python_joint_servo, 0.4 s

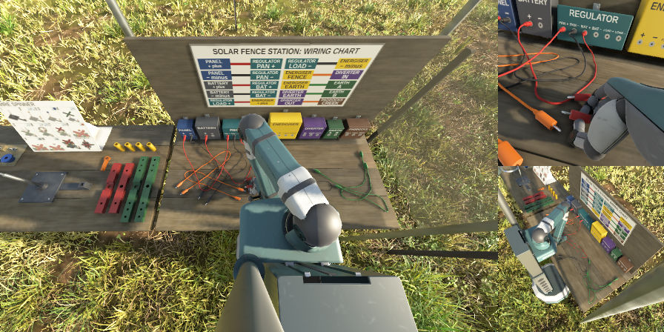R joints -28 84 138 -90 47, 307 172 -5, 7 54 -84, 99 -14 0, 0, tips 18 37 105, 18 59 106, 6 44 67. Torso joints 789. Base. Head 0 64. Camera 2 173 899, 44 0 -90, 0 -100 0
arm.servo_j([-0.491, 1.462, 2.406, -1.563, 0.826])
arm.gripper.move(0.000)
arm.move_thumb(0.018, 0.037, 0.105)
arm.move_index(0.018, 0.059, 0.106)
arm.move_middle(0.006, 0.044, 0.067)
torso.move(0.789)
base.move(0.000, 0.000, 0.000)
head.move(0.001, 1.116)

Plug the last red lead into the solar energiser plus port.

arm.servo_j([-0.490, 1.435, 2.427, -1.557, 0.828])
arm.move_thumb(0.020, 0.057, 0.093)
arm.move_index(0.022, 0.040, 0.095)
arm.move_middle(0.006, 0.044, 0.063)
